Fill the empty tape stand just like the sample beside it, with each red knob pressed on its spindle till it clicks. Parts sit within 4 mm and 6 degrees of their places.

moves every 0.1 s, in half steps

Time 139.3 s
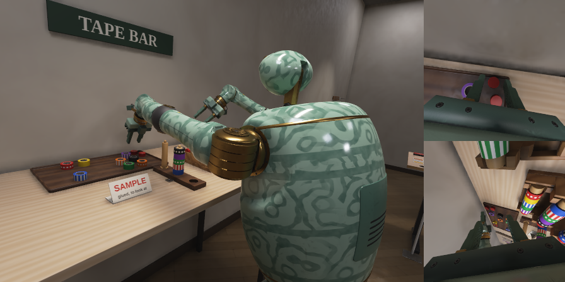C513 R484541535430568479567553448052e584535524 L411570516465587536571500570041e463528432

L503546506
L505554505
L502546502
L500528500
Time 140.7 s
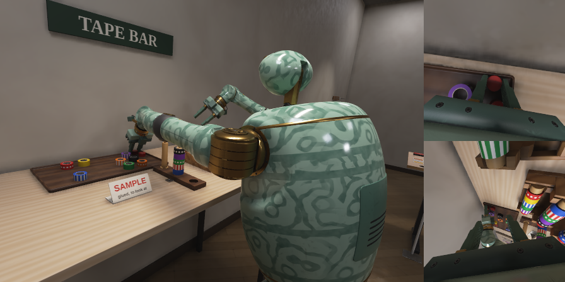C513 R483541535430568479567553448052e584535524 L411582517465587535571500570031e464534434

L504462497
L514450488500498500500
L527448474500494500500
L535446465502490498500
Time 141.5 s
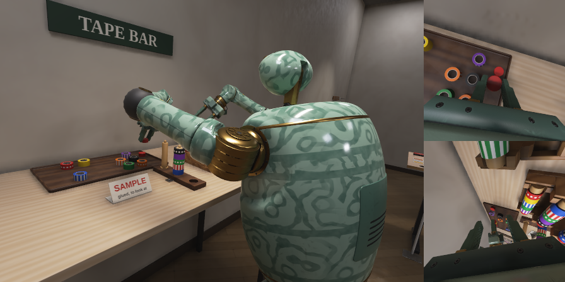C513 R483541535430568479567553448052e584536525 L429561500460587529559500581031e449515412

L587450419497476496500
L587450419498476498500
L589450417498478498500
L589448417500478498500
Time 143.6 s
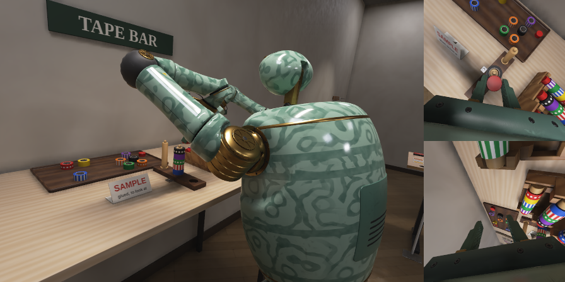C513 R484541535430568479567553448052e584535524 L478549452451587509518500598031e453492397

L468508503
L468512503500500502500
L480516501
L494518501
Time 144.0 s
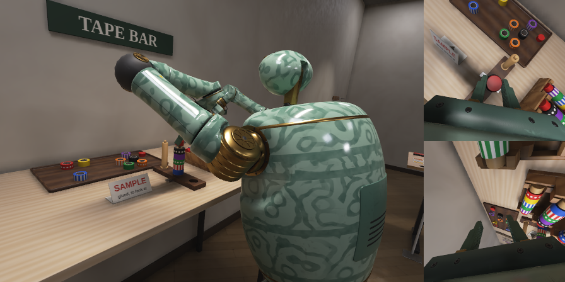C513 R484541535430568479567553448052e584535525 L472552453451587509518500598031e450495395

L502516500
L502514500
L500512500
L498512498
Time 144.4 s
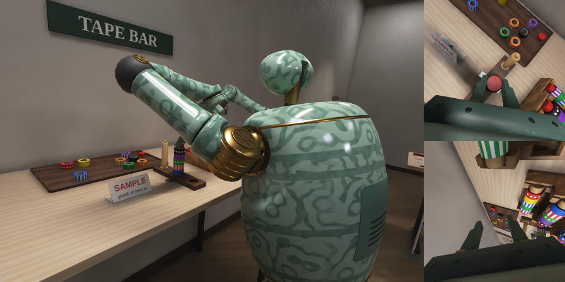C513 R484541535430568479567553448052e584535524 L473554453450586509518500598031e450496396

L498514498
L496516501
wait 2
L496518499
L496516499
L498512498
L500506500
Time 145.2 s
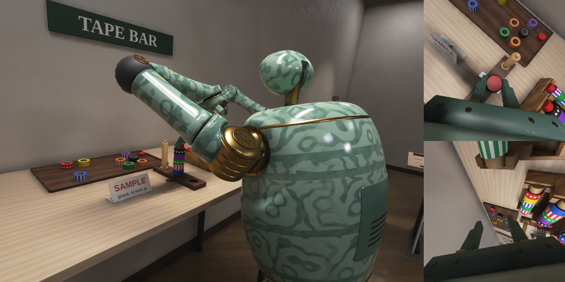C513 R484541535430568479567553448052e584536524 L473554453450586510518500598031e450496396

L500500500
L500496500
L500490498
L502486498
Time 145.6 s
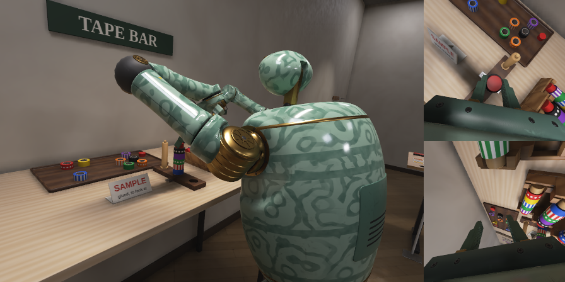C513 R483541535430568479567553448052e584536525 L472553453451586509518500598031e450496396

hold
L502496500
hold
hold
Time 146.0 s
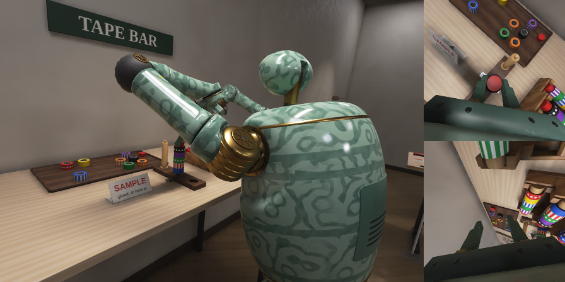C513 R484541535430568479567553448052e584535525 L472552453451586509518500598031e450495396

L502502498
L502508498
L502508500
L500504500500500498515
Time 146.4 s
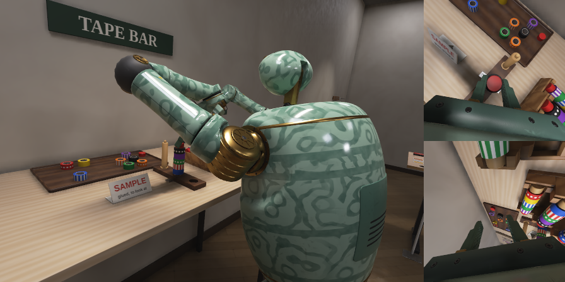C513 R483541535430568479567553448052e584535525 L472553453450586509518500598033e450496396

hold
hold
hold
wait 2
R501498482508494503504 L504484497
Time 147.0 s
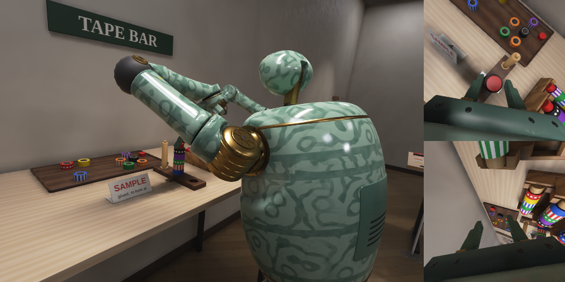C513 R484541535430568479567553448052e584535525 L472553453451587509518500598046e449496396

R502498459521486505500 L502468498
R506498426538476511500 L479456497500498500500
R506498398551466515500 L449456497500496502504
R505500380559460514500 L415484498500494500500
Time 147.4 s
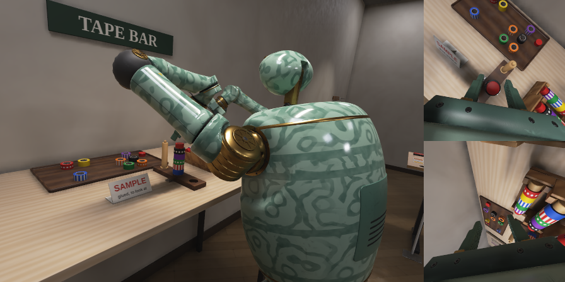C513 R484541521428568485569568474056e589538526 L468546453451587509517500599046e450493391

R506498376563458513500 L393514499500492500500
R506498374564458513500 L383528499500492500500
R506496374566458511500 L385530498500492502500
R506494374566460509500 L384528496500492502500
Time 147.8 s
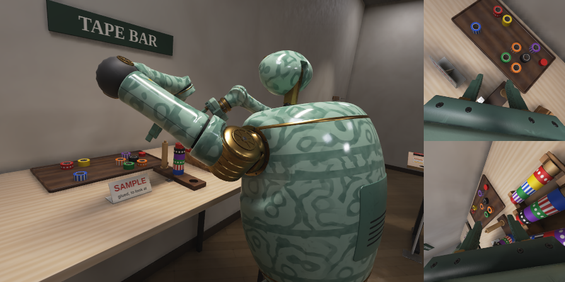C513 R485541494425566495562573530056e588534525 L444550453451587506511500599050e444499382

R508496374566460507500 L384530496500490502500
R508498374565460505500 L383530499500490502500
R506498376567460504500 L383530499500492502500
R501510379569460502500 L383530499500492502500
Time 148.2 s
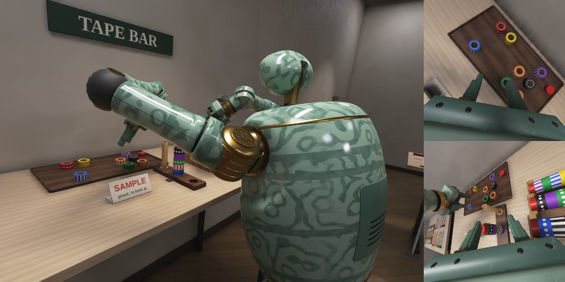C513 R487541468422562505543547577056e576520520 L419556453451587502504500600050e441506379

R496528387571462500500 L383530499500492502500e492526511
R487554423561468499500 L383530499500492502500e493524519
R480572460546476499500 L385528500500492502500
R484562486528484498500 L385528502501492504500
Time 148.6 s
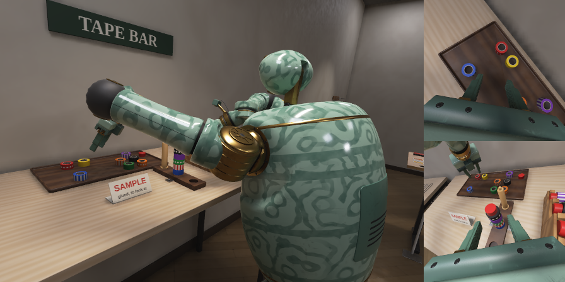C513 R484551451420558514522507597056e561510508 L394562453451587499498500600050e439512384

R490540497514490498500 L387528500501494504500
R496518501506496499500 L399524498500494502500
L415520500500494502500
L440514503
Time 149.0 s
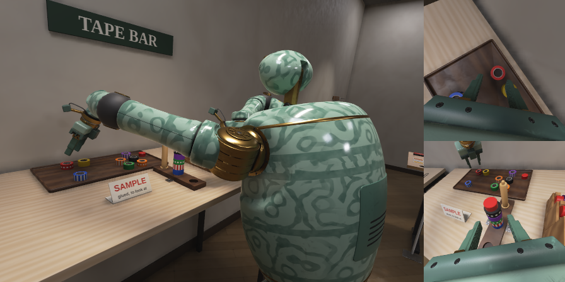C513 R482557451419557515518499598056e558511506 L372568453451587496493500600050e440520395

L464508503501498504500
L484502502
hold
hold
